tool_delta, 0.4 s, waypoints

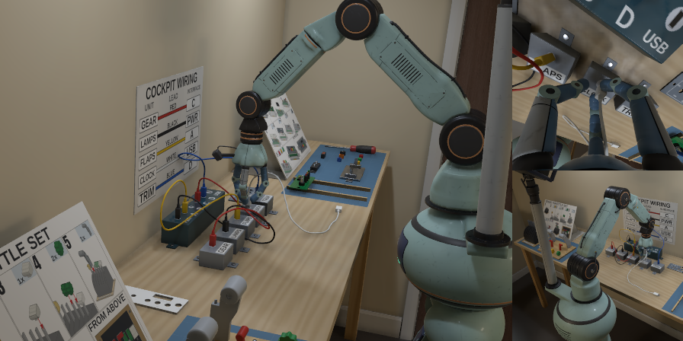R 18 564 1637, 1 100 -6, 26 5 96, 19, tips 0 -23 147, 15 4 146, -14 3 145. Base. Camera 636, 2 29 96, 100 -7 0

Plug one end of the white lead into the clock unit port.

R500501501503500491485t500500500i484498494m514499494 B500500500
